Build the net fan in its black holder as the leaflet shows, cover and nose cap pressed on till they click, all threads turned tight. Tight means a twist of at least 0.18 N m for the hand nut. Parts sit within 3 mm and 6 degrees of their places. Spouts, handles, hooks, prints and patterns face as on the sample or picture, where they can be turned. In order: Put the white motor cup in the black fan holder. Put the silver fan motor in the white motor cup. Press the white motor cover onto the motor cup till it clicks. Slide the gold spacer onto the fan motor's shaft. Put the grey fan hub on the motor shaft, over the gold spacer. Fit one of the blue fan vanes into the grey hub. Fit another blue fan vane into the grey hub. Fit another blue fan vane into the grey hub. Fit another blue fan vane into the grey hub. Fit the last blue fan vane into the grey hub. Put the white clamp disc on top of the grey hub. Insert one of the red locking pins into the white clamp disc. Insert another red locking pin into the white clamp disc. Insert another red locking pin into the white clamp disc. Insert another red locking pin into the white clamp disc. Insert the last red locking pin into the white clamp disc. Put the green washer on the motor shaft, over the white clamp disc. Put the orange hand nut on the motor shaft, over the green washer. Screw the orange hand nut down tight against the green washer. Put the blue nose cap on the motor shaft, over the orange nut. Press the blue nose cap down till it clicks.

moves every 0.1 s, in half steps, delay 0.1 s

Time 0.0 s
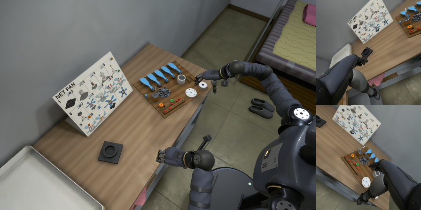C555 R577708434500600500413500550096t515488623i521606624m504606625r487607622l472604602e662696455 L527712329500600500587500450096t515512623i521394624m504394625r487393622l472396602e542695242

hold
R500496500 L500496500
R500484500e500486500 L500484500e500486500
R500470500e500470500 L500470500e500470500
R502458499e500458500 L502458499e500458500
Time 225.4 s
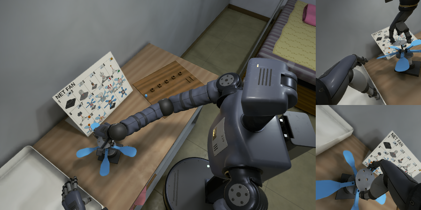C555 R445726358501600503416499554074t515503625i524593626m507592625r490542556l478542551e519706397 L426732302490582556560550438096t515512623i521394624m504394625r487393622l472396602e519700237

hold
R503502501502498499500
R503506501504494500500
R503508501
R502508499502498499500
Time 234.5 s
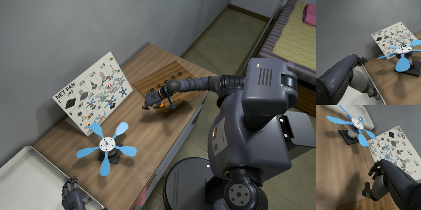C555 R503738417496599510402498480012t517527605i518564607m506543573r490540565l479539558e595716453 L426732302490582556560550438096t515512623i521394624m504394625r487393622l472396602e519700237

R578530569501472502500l500500501e622422516
R578530569502472499500e609432501
R580530568502472499500i500501500e594442486
R580530568503472501500e587466467
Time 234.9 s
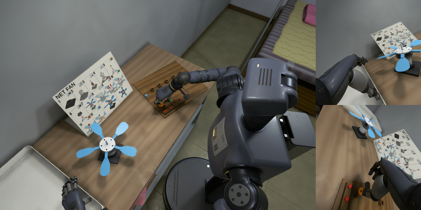C555 R519744431493599510408498460012t517528606i517566608m506543574r490540566l479539559e621701457 L426732302490582556560550438096t515512623i521394624m504394625r487393622l472396602e519700237

R580534568503472501500e574506442
R580536564503474501500e556530431
R575538555503476501500e539534434
R565540545502482499500e525532446
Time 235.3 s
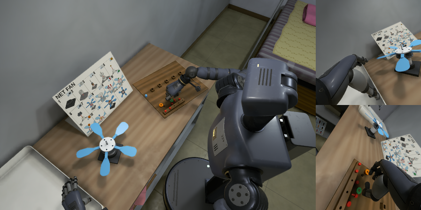C555 R536750445490599509418497443012t517527606i517566608m506543574r490540566l479539560e637699446 L426732302490582556560550438096t515512623i521394624m504394625r488393622l472396602e519700237

R550540534502488499500
R533536523
R518532513
R507518505500498500500
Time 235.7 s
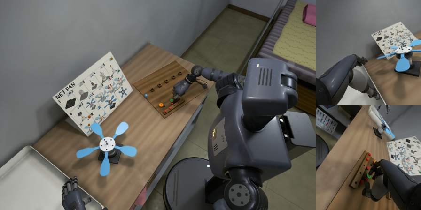C555 R547759453489599509423497436013t517527606i517566608m506543574r490540566l479539560e641704438 L426732302490582556560550438096t515512623i521394624m504394625r487393622l472396602e519700237

R501506502
R500500500
hold
hold
R500510500
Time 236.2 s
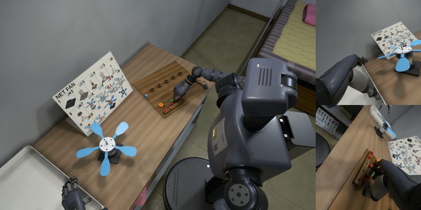C555 R548761454489599509424497435013t517527606i517566608m506543574r490540566l479539560e641704437 L426732302490582556560550438096t515512623i521394624m504394625r487393622l472396602e519700237

R500522500
R500524500
R502520499
hold
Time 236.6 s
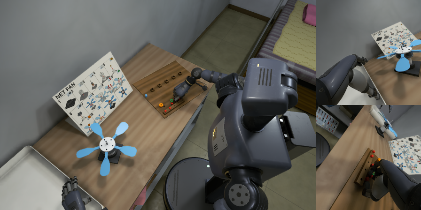C555 R548765454489599509424497435013t517527606i517566608m506543574r490540566l479539560e641705437 L426732302490582556560550438096t515512623i521394624m504394625r487393622l472396602e519700237

R499502498
hold
hold
R500500500t500504500i500496500
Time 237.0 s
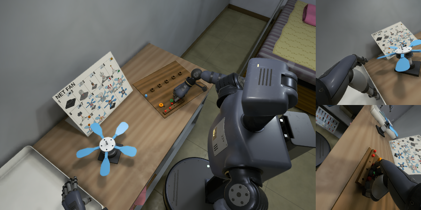C555 R548766454489599509424497435013t517527606i517566608m506543574r490540566l479539560e640706437 L426732302490582556560550438096t515512623i521394624m504394625r487393622l472396602e519700237

Ri500495500
Rt501504500i501495500
Ri501495500
Rt500502500i500495500
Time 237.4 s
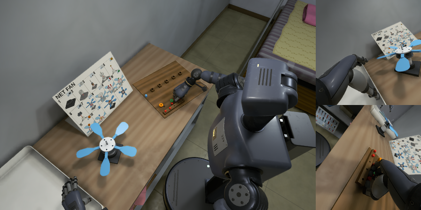C555 R548766454489599509424497435006t517531606i518562608m506543574r490540566l479539560e640706437 L426732302490582556560550438096t515512623i521394624m504394625r487393622l472396602e519700237

Rt500502500i500495500
Rt500503500i501495500
Rt500499500i500499499
Rt501502498i501497497m500500498r500500498l500500498
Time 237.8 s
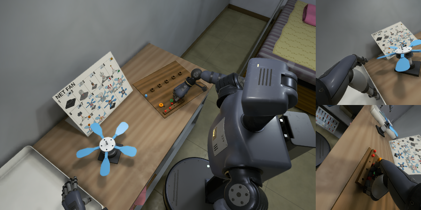C555 R548766454489599509424497435003t517533607i518558609m506543574r490540566l479539560e640706437 L426732302490582556560550438096t515512623i521394624m504394625r488393622l472396602e519700237

Rm500500497r500500497l501500497
Rt501504498i501496498m500500497r500500497
Rt500503499m500500497r500500497l501501497
Rm500500497r500500497
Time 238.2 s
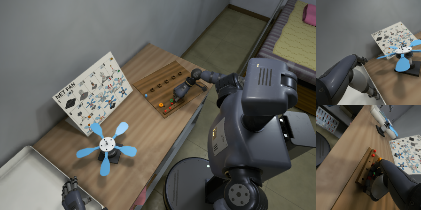C555 R548766454489599509424497435002t518534605i519558607m506543571r490540563l479539557e640706437 L426732302490582556560550438096t515512623i521394624m504394625r487393622l472396602e519700237

Ri500495498m500500497r500500497l500500498
Rm500500497r500500497l500500498
R500496500t500501500i500497499m500500497r500501498l500501498
R500482500m500501499l500501499
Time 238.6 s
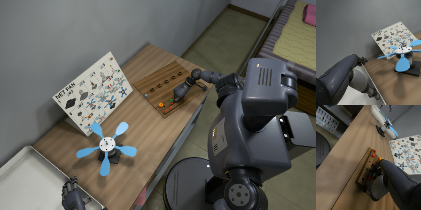C555 R548766454489599509424497435001t518534606i518557608m506543567r490540559l479540554e640706437 L426732302490582556560550438096t515512623i521394624m504394625r487393622l472396602e519700237

R499464498r500502500l500500501
R485452490t500501499m500500501r500501501
R467452477500498500500
R443454462500494500500
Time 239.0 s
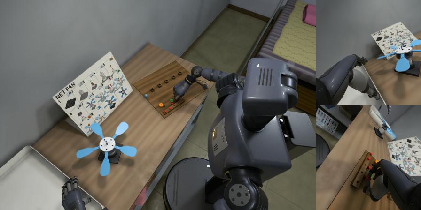C555 R547759453489599509424497435002t518534606i518557608m506544566r490542559l478540554e641704438 L426732302490582556560550438096t515512623i521394624m504394625r487393622l472396602e519700237

R428460450499492498500
R419464441500490500500
R416468436500488500500
R414472433500488500500
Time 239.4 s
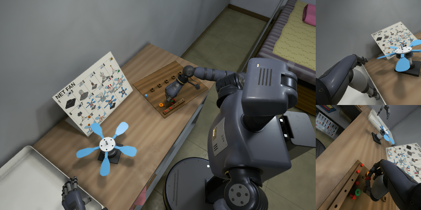C555 R533751443489599509428498431002t518534606i518557608m506544567r490542560l478540554e631704447 L426732302490582556560550438096t515512623i521394624m504394625r487393622l472396602e519700237

R414476433498490501500t500502499m500500501
R413476431499490503500i501496498
R413476431499488503500t500503498m500501499r500500499l500500499e391514529
R413478431498488501500i501495498m500501498l500501499e384524512
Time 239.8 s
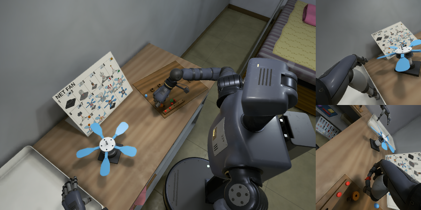C555 R515745429489599508433498425002t518534606i518557608m506543567r490542560l478540554e611705458 L426732302490582556560550437096t515512623i521394624m504394625r488393622l472396602e519700237

R415478430498488501500t500504498m500500497r499501498l500501498e384534494
R414478428498488501500m500500497r499501498e382538479
R415478425498488501500i501495497r500501498l500501498e382538466
R416476427498488501500m500501499r500501498e383532456
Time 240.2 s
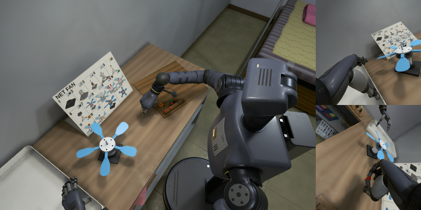C555 R494740412488599506441498419002t518534606i519557608m506544564r490542557l478541552e586711458 L426732302490582556560550437096t515512623i521394624m504394625r488393622l472396602e519700237

R416476427501488502500
R416476427501488502500
R417476429499488503500
R417476429498490501500
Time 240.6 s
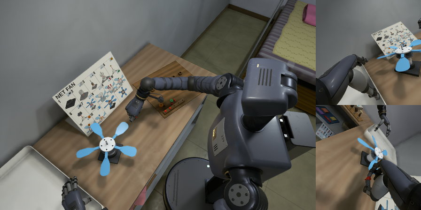C555 R476735396487599506449498414002t518534606i519557608m506545563r490543556l478542551e561716448 L426732302490582556560550437096t515512623i521394624m504394625r488393622l472396602e519700237

R418478428500490500500
R417478429501488502500
R417480429499488503500
R417484429498490501500
